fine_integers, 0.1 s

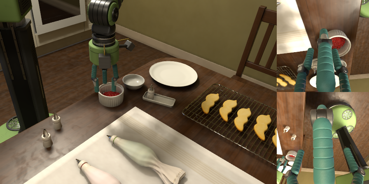R 477 2 295, 0 0 -100, 0 -100 0, 102. L 341 429 109, -1 0 -100, -44 -90 0, 45. Camera 975 457 551, -80 10 -59, 8 100 6
47655,174,29498,-31415,-7,-13,10192,34096,42853,10914,-30569,7130,100,4534

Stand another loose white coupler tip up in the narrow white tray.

47661,203,29516,-31412,-6,0,10197,36136,38651,11076,-30626,6994,-49,4534
